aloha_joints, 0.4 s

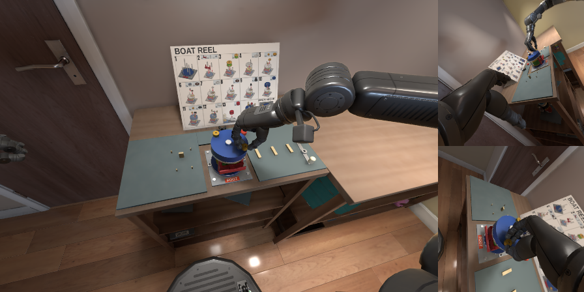R joints 137 65 -119 128 99 -47 8, 419 -168 132, 4 2 -100, 60 80 4, 10, tips 14 35 124, 24 61 125, 5 58 125, -10 42 57, -22 42 51. L joints 89 100 -72 108 154 -62 -68, 388 344 187, 21 -45 -87, -37 78 -50, 96, tips 15 12 123, 21 -106 124, 4 -106 125, -13 -107 122, -28 -104 102. Torso joints 182. Base. Head -13 40. Camera 156 -19 460, 63 -17 -76, -22 -97 4
[1.560, 1.740, -1.258, 1.892, 2.680, -1.084, -1.188, 1.00, 0.015, 0.012, 0.123, 0.021, -0.106, 0.124, 0.004, -0.106, 0.125, -0.013, -0.107, 0.122, -0.028, -0.104, 0.102, 2.394, 1.131, -2.069, 2.235, 1.732, -0.818, 0.145, 0.10, 0.014, 0.035, 0.124, 0.024, 0.061, 0.125, 0.005, 0.058, 0.125, -0.010, 0.042, 0.057, -0.022, 0.042, 0.051, 0.182, 0.000, 0.000, 0.000, -0.227, 0.697]

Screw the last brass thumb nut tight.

[1.561, 1.741, -1.257, 1.892, 2.680, -1.085, -1.188, 1.00, 0.015, 0.012, 0.123, 0.021, -0.106, 0.124, 0.004, -0.106, 0.125, -0.013, -0.107, 0.122, -0.028, -0.104, 0.102, 2.417, 1.006, -2.029, 2.417, 1.233, -1.128, 1.290, 0.00, 0.017, 0.055, 0.116, 0.022, 0.050, 0.122, 0.005, 0.048, 0.120, -0.011, 0.042, 0.056, -0.022, 0.042, 0.051, 0.181, 0.000, 0.000, 0.000, -0.230, 0.697]
